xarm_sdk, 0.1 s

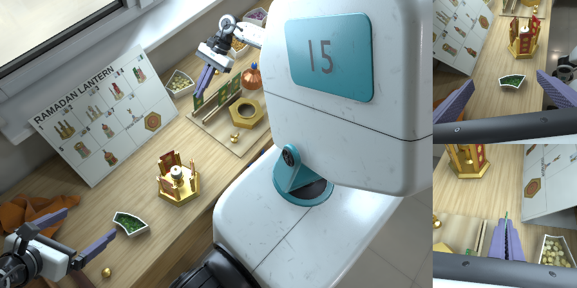R 581 -202 119, -5 64 -77, 100 8 0, 2. L 384 330 243, 28 -61 -74, -91 -41 0, 128. Base. Camera 18 248 978, 37 -35 -86, -69 -72 0
right.set_servo_cartesian([581.1, -202.3, 119.1, 179.8, -40.0, 94.6])
right.set_gripper_position(13)
left.set_servo_cartesian([384.3, 329.9, 243.2, -180.0, -42.1, -65.6])
left.set_gripper_position(850)
base.move(0.0, 0.0, 0.0)

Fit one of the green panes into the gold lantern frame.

right.set_servo_cartesian([581.1, -202.3, 132.1, 179.8, -39.9, 94.5])
right.set_gripper_position(2)
base.move(-0.3, 0.1, 0.0)
